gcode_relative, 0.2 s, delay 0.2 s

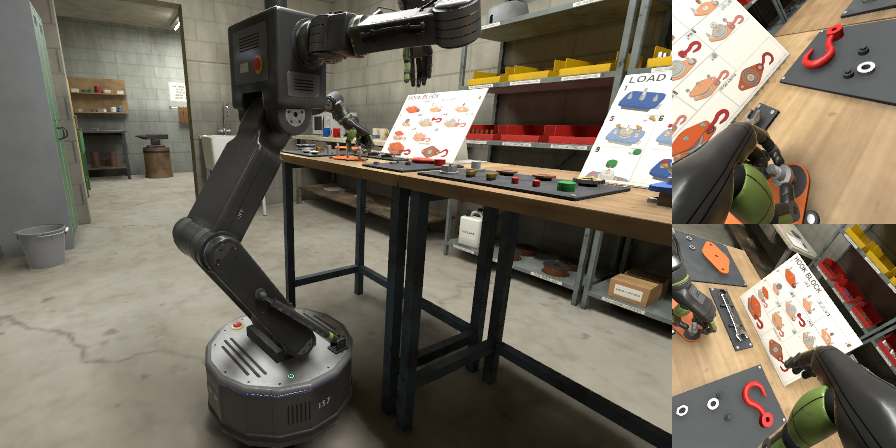R 356 -232 1126, 0 0 -100, 89 45 0, 96, tips 15 -12 123, 21 106 124, 4 106 125, -13 107 122, -28 104 102. L 392 27 884, -7 -8 -99, -79 61 1, 11, tips 16 -28 107, 17 -64 108, 6 -45 62, -10 -43 56, -22 -42 51. Base. Camera -593 -1010 996, 62 74 -26, 77 -64 1

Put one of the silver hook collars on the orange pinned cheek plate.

T2 G91 G1 X0.0 Y0.2 Z-5.0 A0.0 B0.0 C0.0 S0.0
T2 M100 (thumb) 0.7 2.8 0.0
T2 M100 (index) 0.0 -1.1 1.0
